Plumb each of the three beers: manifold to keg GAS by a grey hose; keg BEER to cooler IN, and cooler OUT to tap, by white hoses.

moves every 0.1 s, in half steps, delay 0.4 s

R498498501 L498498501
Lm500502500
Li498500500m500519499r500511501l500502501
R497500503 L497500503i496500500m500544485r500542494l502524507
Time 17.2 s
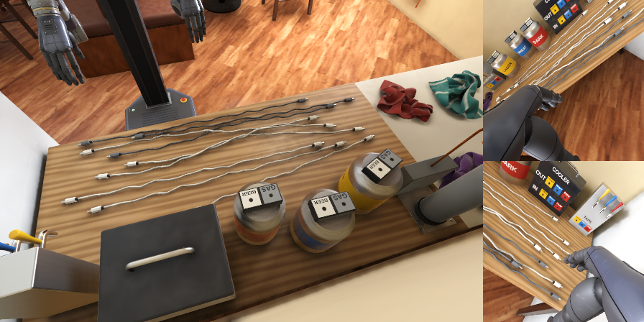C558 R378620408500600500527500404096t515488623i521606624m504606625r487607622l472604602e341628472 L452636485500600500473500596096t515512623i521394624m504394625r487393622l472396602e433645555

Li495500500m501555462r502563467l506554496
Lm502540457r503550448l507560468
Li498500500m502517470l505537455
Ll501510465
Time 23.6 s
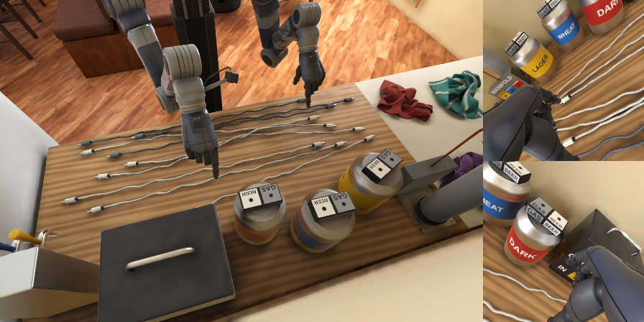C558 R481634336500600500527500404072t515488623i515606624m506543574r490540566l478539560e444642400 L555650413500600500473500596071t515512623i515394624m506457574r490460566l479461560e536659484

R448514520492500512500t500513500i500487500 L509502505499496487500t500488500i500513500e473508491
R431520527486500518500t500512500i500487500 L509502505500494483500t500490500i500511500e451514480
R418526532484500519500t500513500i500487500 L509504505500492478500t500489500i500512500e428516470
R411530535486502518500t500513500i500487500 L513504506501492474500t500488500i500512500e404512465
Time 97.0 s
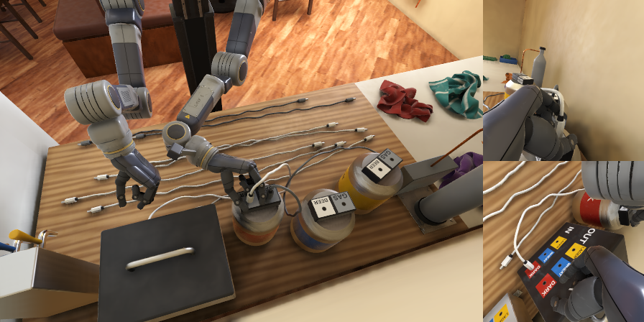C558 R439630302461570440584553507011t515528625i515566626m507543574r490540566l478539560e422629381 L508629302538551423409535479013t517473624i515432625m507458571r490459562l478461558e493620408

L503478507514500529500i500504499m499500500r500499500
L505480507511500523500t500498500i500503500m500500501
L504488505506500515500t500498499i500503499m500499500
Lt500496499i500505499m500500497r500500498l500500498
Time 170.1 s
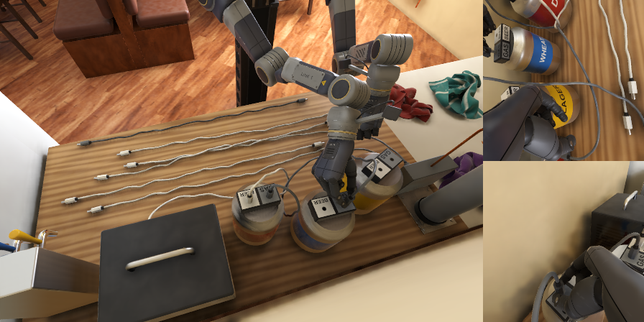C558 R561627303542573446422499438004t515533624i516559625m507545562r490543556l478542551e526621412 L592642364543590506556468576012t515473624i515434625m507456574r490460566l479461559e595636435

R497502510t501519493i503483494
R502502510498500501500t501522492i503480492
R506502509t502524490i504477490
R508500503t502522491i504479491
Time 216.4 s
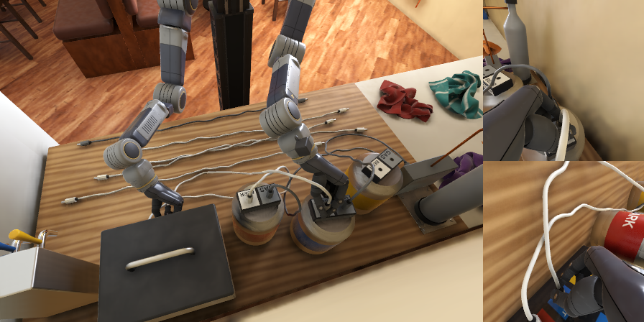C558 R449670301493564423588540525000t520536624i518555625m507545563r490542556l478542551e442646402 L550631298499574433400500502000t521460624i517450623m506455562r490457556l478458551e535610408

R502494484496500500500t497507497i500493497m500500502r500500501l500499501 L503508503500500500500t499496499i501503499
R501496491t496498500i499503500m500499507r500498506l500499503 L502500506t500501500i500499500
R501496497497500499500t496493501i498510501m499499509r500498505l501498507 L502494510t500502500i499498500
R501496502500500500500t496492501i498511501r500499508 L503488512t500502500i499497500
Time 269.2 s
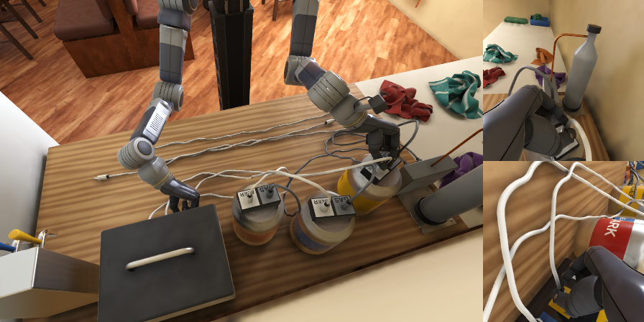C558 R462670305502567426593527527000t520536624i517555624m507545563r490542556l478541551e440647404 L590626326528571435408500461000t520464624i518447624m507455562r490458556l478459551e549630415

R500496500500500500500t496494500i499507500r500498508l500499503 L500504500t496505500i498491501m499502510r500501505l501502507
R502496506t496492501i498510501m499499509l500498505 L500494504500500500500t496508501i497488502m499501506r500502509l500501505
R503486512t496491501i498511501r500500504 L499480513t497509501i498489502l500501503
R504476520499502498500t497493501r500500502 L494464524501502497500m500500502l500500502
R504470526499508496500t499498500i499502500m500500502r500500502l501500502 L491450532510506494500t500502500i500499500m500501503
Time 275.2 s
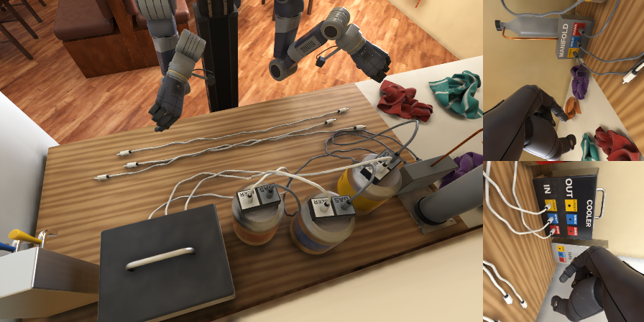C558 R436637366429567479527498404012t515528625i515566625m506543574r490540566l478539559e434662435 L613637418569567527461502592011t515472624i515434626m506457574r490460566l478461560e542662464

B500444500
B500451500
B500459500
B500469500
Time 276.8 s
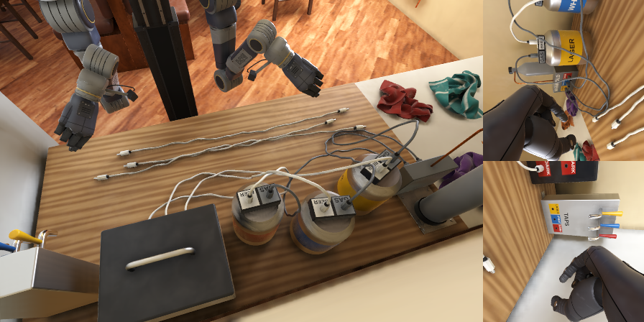C558 R383637350429567478527498404012t515528625i515566625m506543574r490540566l478539559e381662419 L560637403569567527461502592011t515472624i515434626m506457574r490460566l478461560e488662448

R500528496 L530522505
R502546493 L549538511
R503560490 L565550513
R505570490 L576560513
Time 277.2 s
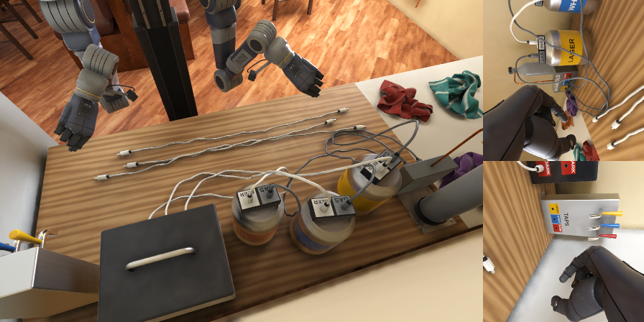C558 R383637350429567478527498404012t515528625i515566625m506543574r490540566l478539559e381662419 L560637403569567527461502592011t515472624i515434626m506457574r490460566l478461560e488662448

R504574488 L578564512
R501570491500500500500 L569566512
R501560497 L553564509
R500548500 L528560506
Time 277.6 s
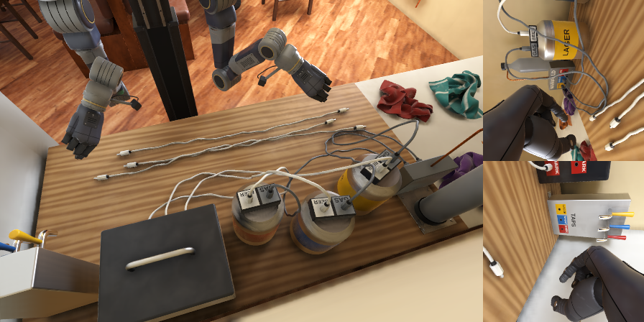C558 R384647348429567479527498404012t515528625i515566625m506543574r490540566l478539559e379662430 L571645404569567528461502592011t515472624i515434626m506457574r490460566l478461560e487662451

R498538501 L510552503
R498528501 L501536502
R499518503 L498522501
L498512501
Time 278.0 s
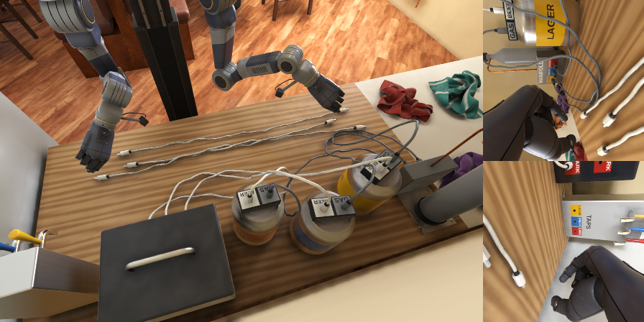C558 R384662346429567479527498404012t515528625i515566625m506543574r490540566l478539559e378661441 L586659407569567528461502592011t515472624i515434626m506457574r490460566l478461560e486662451

hold
L498498501
hold
hold
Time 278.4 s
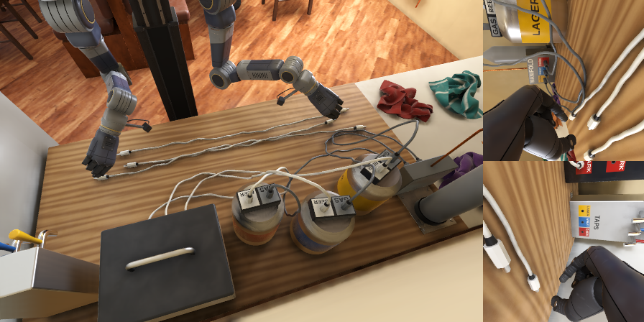C558 R384669346429567479527498404012t515528625i515566625m506543574r490540566l478539559e378660445 L587668407569567528461502592011t515472624i515434626m506457574r490460566l478461560e483663454

hold
R498510501500504500500 L501512502502502499500
R497522499500510500500 L503526503502504499500
R497532499500510500500 L501534504500504500500
R497540499500508500500 L501536502500504500500
R498538501 L501534502
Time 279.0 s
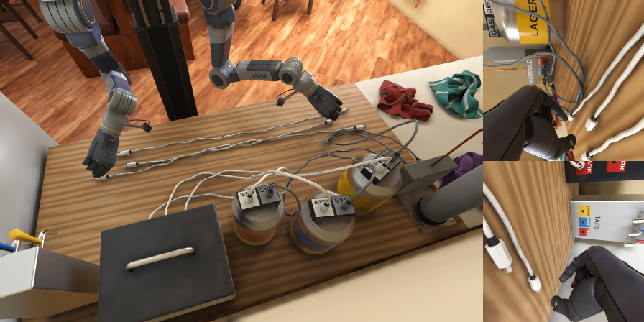C558 R384669346429567479527498404012t515528625i515566625m506543574r490540566l478539559e378660446 L587669407569567527461502592011t515472624i515434626m506457574r490460566l478461560e483663454

R498530501500502500500t500505500i500496500 L499526503t500496500i500505500
R498522501 L499518503t500495500i500506500
R498516501t500505500i500495500 L498512501t500495500i501506500
R498506501499500498500t500505500i500495500 L498506501t500495500i501506500
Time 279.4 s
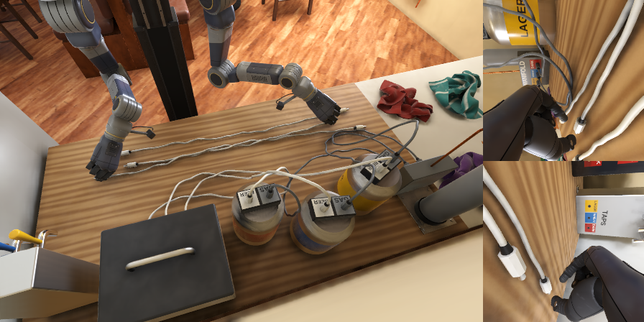C558 R384676346427567484520498402012t515528625i515566625m506543574r490540566l478539559e378660445 L588676407570567526464501593011t515472624i515434626m506457574r490460566l478461560e481663455

R499502503t501505500i501495500 Lt501494498i501507498
Rt502507498i501494498 Lt503483494i503518493m500500497r500500498l501499498
Rt503518493i503482493m500500497r500500498l500500498 L499502503501500502500t504473488i505528486r500500497
Rt504528488i505472487r500500497l501500497 Lt504470487i506530485m500500497r500500497l501500497
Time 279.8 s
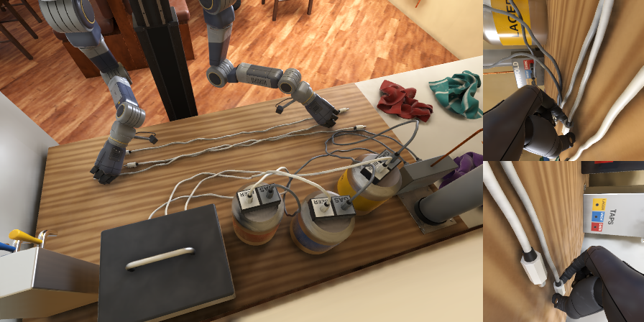C558 R384681346427567484519498402006t514532625i515563625m506543574r490540566l478539559e378660446 L588681407570567526464502593006t515468625i516439626m506457574r490460566l478461560e480663456

Rt505529486i506471486m500500497r500500497 Li506530485m500500497r500500497l501500497
R499498503t505529487i506470486m500500497r500500497l501501498 L499500503m500500497r500500497
R501484504503500501500t504529487m500500497r500500497l501501498 L496484501m500500497r500500497l500500498
R503464501503496503500t504526489i505473488m500500497l500500498 L494464500500502500500m500500497r500500497l500500498
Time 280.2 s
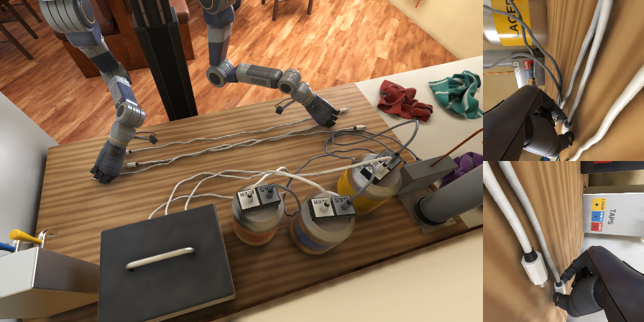C558 R384681346428567484519498402003t514534624i515561625m506544574r490540565l478539559e378660446 L588681407570566526464502593002t515466624i516441626m506456572r490460564l479460558e480663456

R505442491507488508500t503518494i504481493m500500497r500500497l500500498 L491442493501512497500t503478491i504523490m500500497l500500498
R503432481512480515500t502513496i502486495m500500497l500500498 L484430487503524497500t503486495i503515494m500500497r500499497l500499498
R501434463514474518500m500500497r500501497l500501498 L476420473506530498500t502487496i501515495m500500497l500499498
R497440443514472518500m500500497l500501498 L471416460506532498500t503487496m500500497
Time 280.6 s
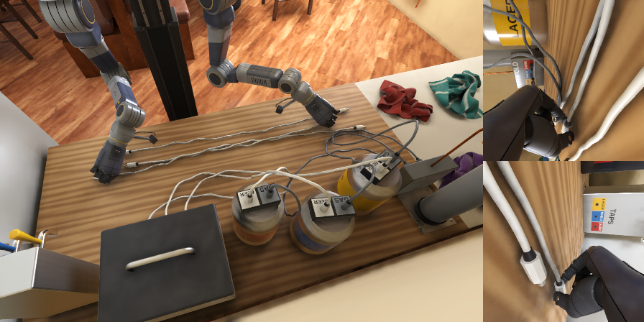C558 R384680346427567485519499402002t514535624i516560625m506544569r490540562l479540555e378660445 L588680407570567526464501593002t515466624i516441625m506456569r490460561l479460555e480663456

R494448431515470518500t503516495i503485495r500501498 L464418452503532497500t503484495i501516494m500499498r500499499l500499499
R493454428515470518500t503519493i503482493m500501498r500501499l500501499 L460420447503530497500i503516494
R491460428514470518500t503522491i503479491 L455424445506526498500t502481494i503519493r500499499l500499499
R491466428513468516500t504525490i504476490r500501499 L449428447504524499500t502478492i504522491r499499499
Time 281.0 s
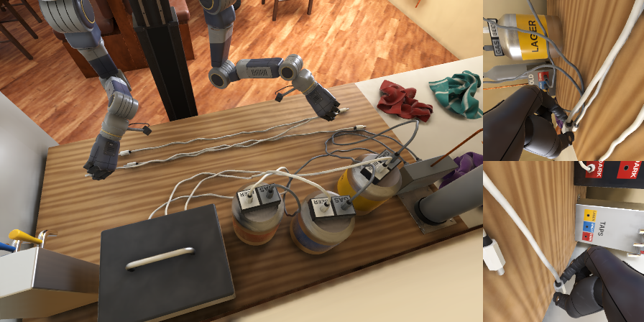C558 R385664339423560478535510407003t514534624i515561625m506544565r490541558l479541552e379662431 L584663402575565515482499598003t515467624i516440626m506456565r490459557l478460552e485663452

R493472432513468516500t503527489i505473488r500501499 L440434446503524497500t502480493i504520492m500500499
R492476436510468515500t504530487i506470486r499501499 L434440446503524497500t502485495i503516494r500498499
R494484440510466515500 L429448446504522499500t501486496i501515495
R496490446512466515500r500501500 L424454448504522499500t501483494i501518493r500499500
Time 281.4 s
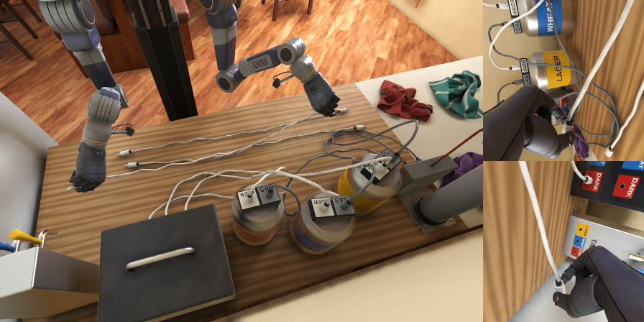C558 R384655322422552467552527419003t515535624i515561625m506545563r490541557l478542551e381662413 L575646389578563500504495600003t516467624i516441626m506455563r490458556l478458551e493661445

R498498451511466513500 L418460450504522499500t501486496i502515495
R500506455511466511500e482488471 L414466452504520499500t502485495i503516494
R500512461509464512500e480490478 L412472455504520499500t502486496i503515495
R500516468509464512500 L408478457504520499500
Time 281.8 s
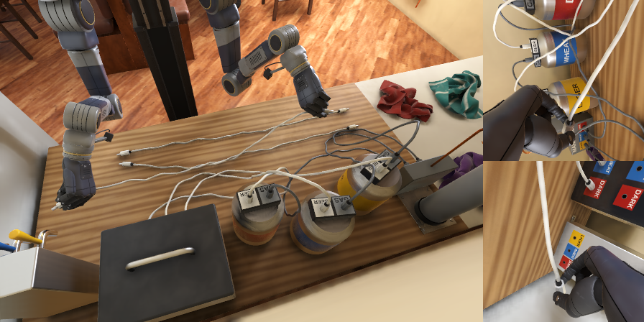C558 R383650309425547454565539435002t515535624i516560625m506545563r490542556l478542551e380659403 L562635378578561489519493598004t516467624i516440626m506455562r490457555l478458551e497659439

R501518474510464509500t503526489i505473488 L407482459504520499500
R500516478510464509500t502518493i503481493m500500499r499500499 L407484461504520499500
R499516481510464509500t501513495i502486495 L405488460504518499500
R499516481510464509500 L403490461504518499500
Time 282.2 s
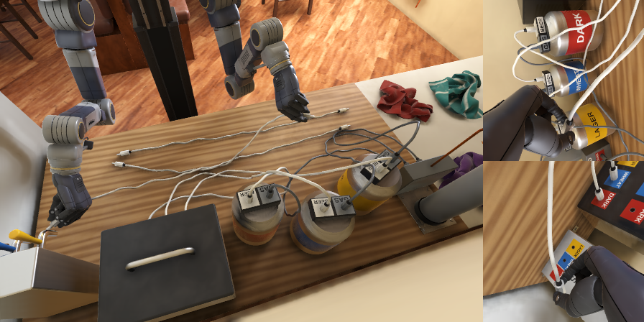C558 R384652298435545439575551457002t515535624i516560625m506545563r490543556l478542551e377656396 L544627366577561479534489593004t516467624i516440626m506455562r490457556l478458551e500657432

R497514482509464507500 L404492463503518497500
R496512484509464505500 L406494464503518497500
R497508486507468506500 L404496465504520499500
R497506486506470504500 L404498463502520499500
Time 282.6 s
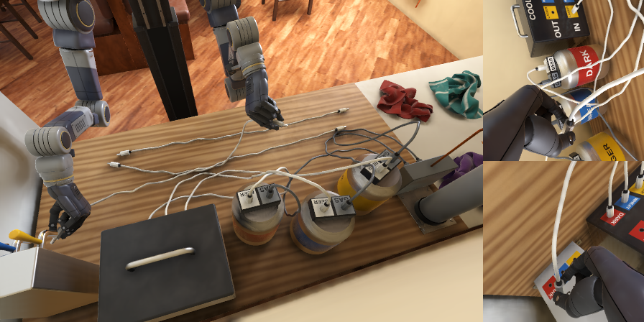C558 R384656292450546427579559482003t515535624i515561625m506545562r490543556l478542551e374655393 L523624356574560469548486587004t516467624i517441626m506455562r490457556l478458551e498655425

R497506486506474504500 L404500463504518499500
R496504484505480502500 L404502465504518499500
R498506484503488501500 L404502465504518499500
R498506484 L406504464504518499500t502483494i502518493
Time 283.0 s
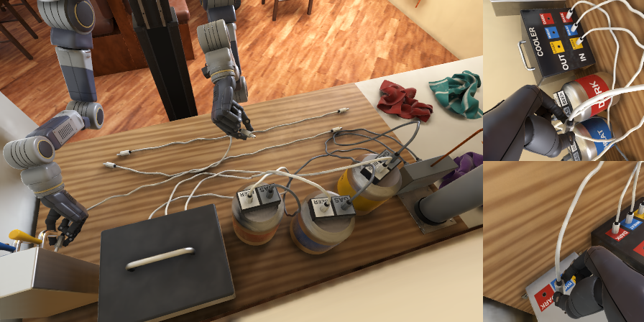C558 R385659287468549419577563507003t515534624i515561625m506545562r489543556l478542551e370652389 L501623347570560461559482579004t516467624i517441626m506455562r490457556l478458551e495652418

R500502489500498500500 L406506464504518499500t502484495i501516494
L406508464504520499500t503481493i503519492
L407512461504520499500t503478492i504522491
L409514460504520499500t503475490i504525489
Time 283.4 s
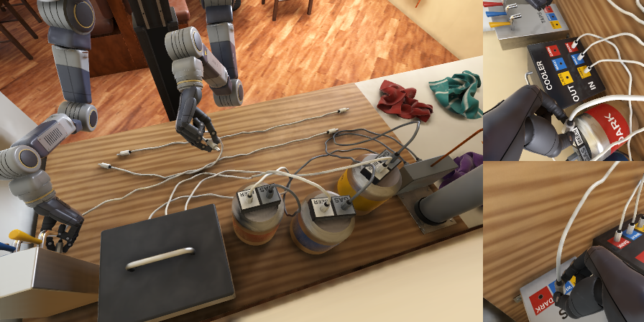C558 R384661283480551417574564521003t515534624i515561625m506545562r489543556l478542551e368649384 L477623336565560453570478568004t516467624i517441626m506455562r490457556l478458551e488646409

L409516459504522499500t504473488i503527486
L412518455504524499500t506470486i503530484
L415522454505524496500i505530485
L422526453505524496500i506529486
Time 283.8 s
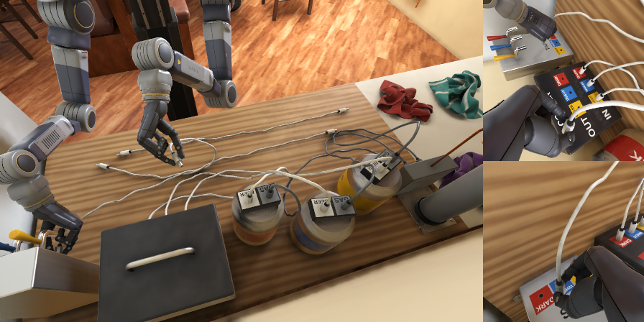C558 R384661282480551416574564522003t515534624i515561625m506545562r489543556l478542551e368648384 L458625328560560447577475558003t516467624i518441626m506455562r490457556l478458551e483643404

L437528454506526498500
L455526456506526498500
L479524459504520499500
L499522464502514499500
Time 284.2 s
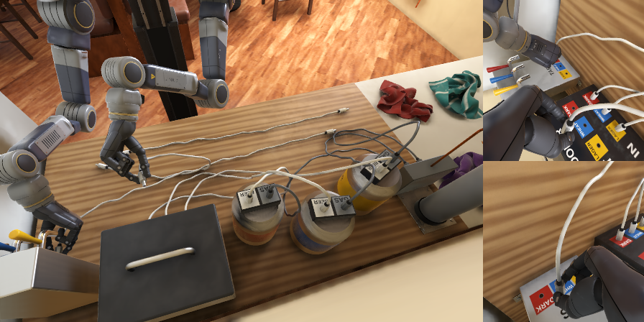C558 R384661282480551416574564522003t515534624i515561625m506545562r489543556l478542551e368648384 L438630318552561440585470543003t515466624i516441625m506455562r490457556l478458551e476636398

L509516473
L510508481
Lt503474489i505527487
L504500500t502482493i503519492
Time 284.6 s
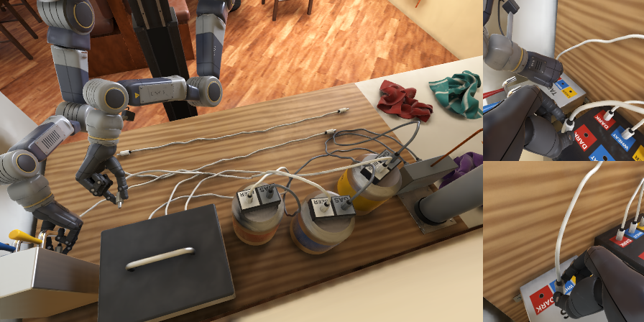C558 R384661282480551416574564522003t515534624i515561625m506545562r489543556l478542551e368648384 L427636307543563435590466527003t516466624i516441626m506455562r490457556l478458551e472630394

Lt502487496i502514495
hold
hold
hold
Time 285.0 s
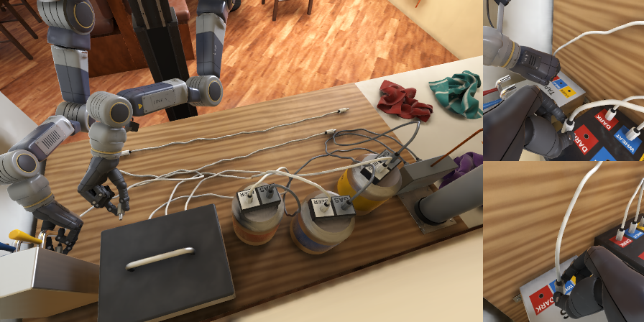C558 R384661282480551416574564522003t515534624i515561625m506545562r489543556l478542551e368648384 L428639302541563434591466524003t516466624i516441626m506455562r490457556l478458551e473629394

hold
R503498503t500513496i503485494m500500501 L503498503
hold
hold
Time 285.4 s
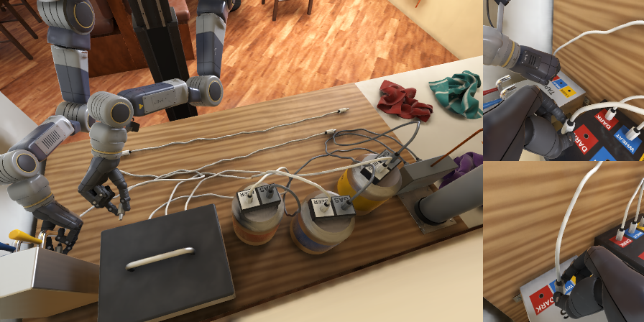C558 R384661282480551416574564522003t515534624i515561625m506545562r489543556l478542551e368648384 L428639302541563434591466524004t516467624i516441625m506455562r490457556l478458551e473629394

hold
L501498504
R496500501 L504500505502500499500
R487506501501498502500 L507506506507498502500
R480514497 L510512505510496503500
